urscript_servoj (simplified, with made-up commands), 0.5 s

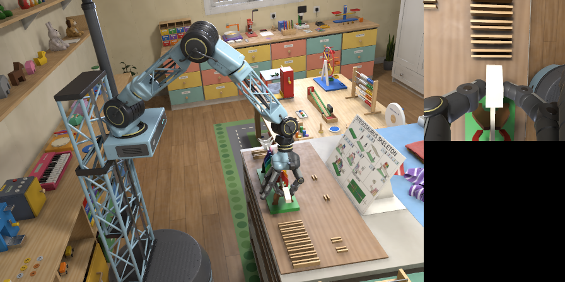R joints 21 50 14 99 -45 38 -161, 728 -198 152, -2 -26 -96, -99 -11 5, 15, tips 0 -21 175, 30 102 174, 0 18 178, -30 96 176. Torso joints 618. Camera 612 -1371 1071, -12 87 -48, 99 7 -12
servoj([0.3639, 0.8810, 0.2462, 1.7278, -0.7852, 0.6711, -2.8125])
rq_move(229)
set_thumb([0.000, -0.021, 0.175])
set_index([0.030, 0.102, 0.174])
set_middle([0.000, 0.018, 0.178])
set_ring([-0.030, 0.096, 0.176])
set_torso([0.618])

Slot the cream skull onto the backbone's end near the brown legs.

servoj([0.3626, 0.8839, 0.2445, 1.7268, -0.7865, 0.6686, -2.8102])
rq_move(254)
set_thumb([0.000, -0.020, 0.175])
set_index([0.030, 0.103, 0.174])
set_middle([0.000, 0.017, 0.178])
